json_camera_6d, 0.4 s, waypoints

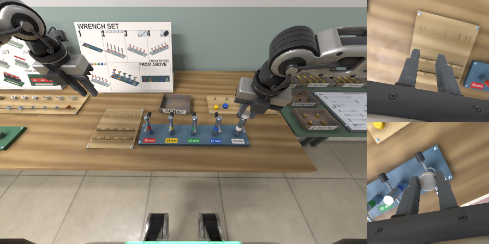R 197 -27 413, 7 43 90, 96 22 -18, 25. L -311 -98 436, 1 47 88, 100 1 -1, 25. Base. Head 0 50. Camera 426, 0 -64 -77
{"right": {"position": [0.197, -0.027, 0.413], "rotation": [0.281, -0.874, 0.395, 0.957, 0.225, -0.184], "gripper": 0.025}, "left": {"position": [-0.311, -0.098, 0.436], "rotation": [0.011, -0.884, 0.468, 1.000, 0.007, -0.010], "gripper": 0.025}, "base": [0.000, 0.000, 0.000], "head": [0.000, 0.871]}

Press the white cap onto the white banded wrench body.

{"right": {"position": [0.198, -0.019, 0.421], "rotation": [0.274, -0.876, 0.397, 0.959, 0.219, -0.179], "gripper": 0.001}, "left": {"position": [-0.312, -0.098, 0.436], "rotation": [0.011, -0.884, 0.468, 1.000, 0.007, -0.010], "gripper": 0.025}, "base": [0.000, 0.000, 0.000], "head": [0.001, 0.871]}
